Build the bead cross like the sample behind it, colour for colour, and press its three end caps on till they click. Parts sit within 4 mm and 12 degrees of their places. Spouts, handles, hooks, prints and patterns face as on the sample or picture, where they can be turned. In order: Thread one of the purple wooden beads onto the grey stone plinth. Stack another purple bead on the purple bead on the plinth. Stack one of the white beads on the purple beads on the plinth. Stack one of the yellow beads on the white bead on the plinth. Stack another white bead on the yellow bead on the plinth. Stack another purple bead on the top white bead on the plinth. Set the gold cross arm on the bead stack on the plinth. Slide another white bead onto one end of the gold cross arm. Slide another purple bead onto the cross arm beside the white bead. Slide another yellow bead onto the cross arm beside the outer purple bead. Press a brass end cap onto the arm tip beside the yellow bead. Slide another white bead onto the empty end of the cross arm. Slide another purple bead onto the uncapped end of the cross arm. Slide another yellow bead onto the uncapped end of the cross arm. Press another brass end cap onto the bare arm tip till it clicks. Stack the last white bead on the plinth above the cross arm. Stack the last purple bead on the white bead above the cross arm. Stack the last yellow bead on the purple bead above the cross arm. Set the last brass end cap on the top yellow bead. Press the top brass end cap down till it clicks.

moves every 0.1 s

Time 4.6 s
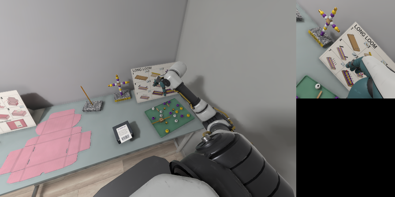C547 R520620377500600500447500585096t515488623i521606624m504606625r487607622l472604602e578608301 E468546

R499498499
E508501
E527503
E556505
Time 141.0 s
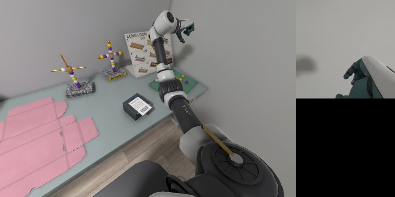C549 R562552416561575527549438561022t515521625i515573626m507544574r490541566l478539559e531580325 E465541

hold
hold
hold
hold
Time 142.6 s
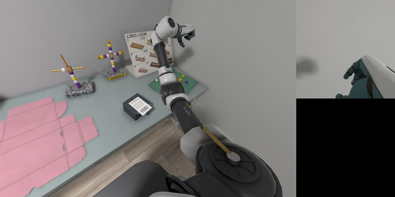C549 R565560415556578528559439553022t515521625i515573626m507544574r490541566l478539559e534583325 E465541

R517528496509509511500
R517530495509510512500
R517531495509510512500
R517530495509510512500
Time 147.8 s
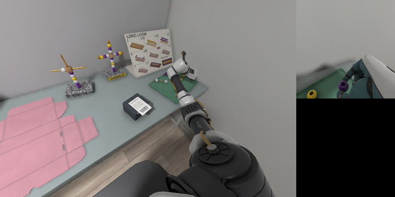C549 R592616411519584551598486485011t515527624i515563625m507544567r490541560l479540554e563602311 E465541

R494469499491490488500l500501500
R493469499491490488500t500504499m499500501l500500501
R492469498491490488500t500506499i501495499m499500500
R491469498492490488500i501494499l500500499
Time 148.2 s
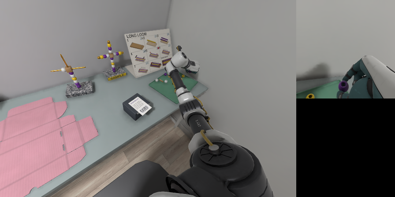C549 R589604410527586543595468503011t515528624i515563625m506544567r490542559l478540554e561600313 E465541

R492471498492490488500m500500498r499501499
R492470499492490488500
R492470499491491488500t500505499i500495498
R491471498491491488500t500504500i500497499m500500501
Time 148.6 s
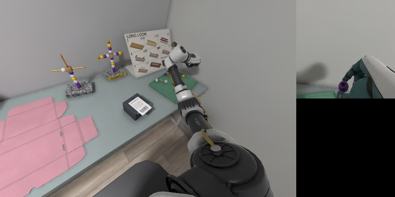C549 R586592410537585536586453522011t515527624i515562625m506544565r490542559l478541553e558598315 E465541

R491470498492490488500r500499501l501500501
R492471498492490488500t500504499m500500502
R492471498492491488500
R493474498493492490500
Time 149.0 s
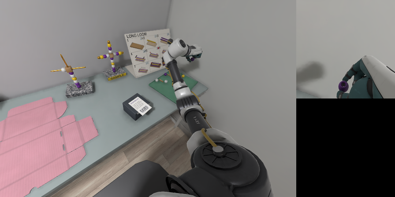C549 R583580410547582532572443539011t515528624i515563625m506544567r490541560l479541554e556596317 E465541

R494480498494493492500
R496485498496495494500
hold
hold
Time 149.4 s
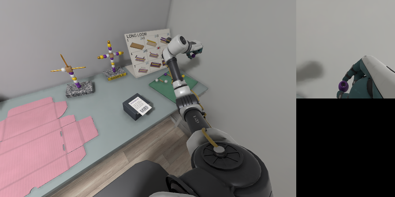C549 R582575410551580531566440546011t515527624i515563625m506544567r490541560l479541554e555595318 E465541

R500498499
hold
hold
hold
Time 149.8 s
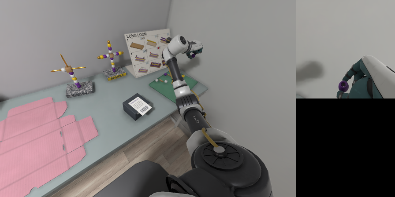C549 R582575410551580531566440546011t515527624i515563625m506544567r490541560l479541554e555595318 E465541

hold
hold
hold
hold
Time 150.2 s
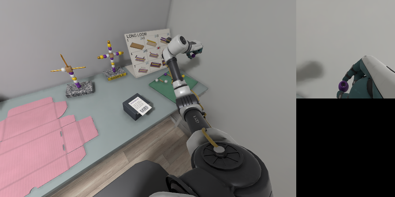C549 R582575410551580531566440546011t515527624i515563625m506544567r490541560l479541554e555595318 E465541

hold
B500502502
B501510513
B502524531
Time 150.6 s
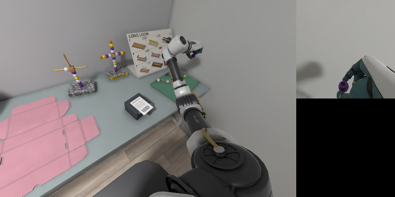C549 R581576409551581531566441546011t515528624i515563625m506544567r490541560l479541554e555595317 E464541

B502537548
B503545558
B503547560
B503544555
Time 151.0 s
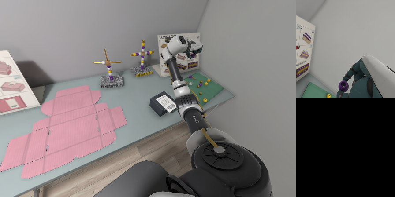C549 R581574409551580531566440546011t515527624i515563625m506544567r490541560l479541554e560595318 E465541

B502535545
B501521528
B501509513
B504511515
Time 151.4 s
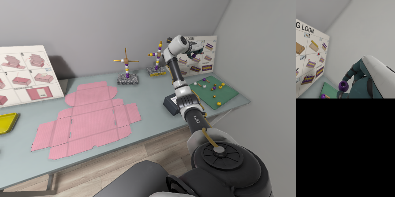C548 R583575410551580531566440546011t515528624i515563625m506544567r490541560l479541554e557595318 E465541

B508523531
B512537548
Rt500505499i501494498 B515546558
Rt500503500i501496499 B515548561
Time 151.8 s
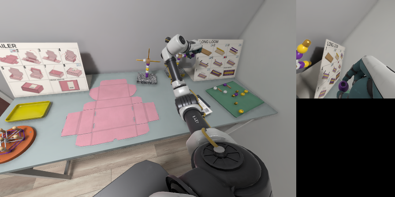C549 R580575409551580531566440546011t515527624i515562625m506544567r490541560l479541554e559595317 E464541

Rr500500501l500500501 B513542554
Rt500504499 B510532542
Rt500506499i500495499 B506518523
Rt500505499i500496499
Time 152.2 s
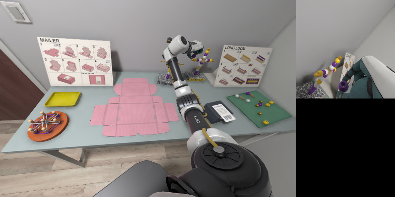C548 R583574410552580531566440546011t515527624i516563625m506544567r490542560l478540555e558595318 E465541

hold
Rt500504499
Rm500500501
hold
